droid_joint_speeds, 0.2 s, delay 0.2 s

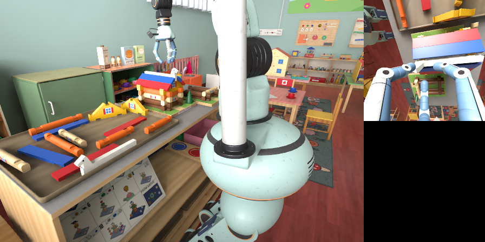R joints 26 16 96 1 67 12, 407 -205 1077, -10 0 -99, 78 -62 -8, 43, tips 0 -30 147, 26 15 147, -26 15 147. Torso joints 281. Base. Camera -217 603 1197, 51 -76 -40, -83 -56 1

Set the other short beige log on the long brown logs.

[-0.49, -0.03, 0.27, 0.00, -0.32, 1.00, 0.70, 0.000, 0.000, 0.000, 0.000, 0.000, 0.000, 0.000, 0.000, 0.000, 0.000, 0.000, 0.000, 0.00]
